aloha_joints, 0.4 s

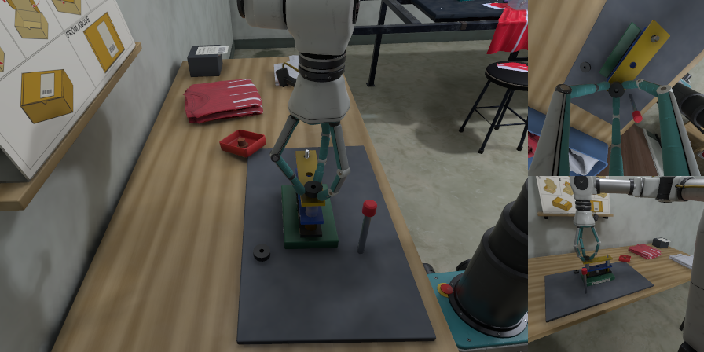R joints 98 19 -94 87 -86 87 66, 522 40 144, 0 0 -100, -100 -2 0, 25, tips 0 -19 198, 17 10 199, -16 9 199. Torso joints 315. Camera 625 473 542, -4 -77 -64, -100 8 -4
[1.713, 0.339, -1.644, 1.517, -1.497, 1.526, 1.154, 0.14, 0.000, -0.019, 0.198, 0.017, 0.010, 0.199, -0.016, 0.009, 0.199, 0.315]

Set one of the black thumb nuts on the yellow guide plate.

[1.736, 0.341, -1.676, 1.515, -1.474, 1.502, 2.273, 0.06, 0.001, -0.009, 0.195, 0.001, 0.001, 0.193, -0.003, 0.003, 0.195, 0.315]
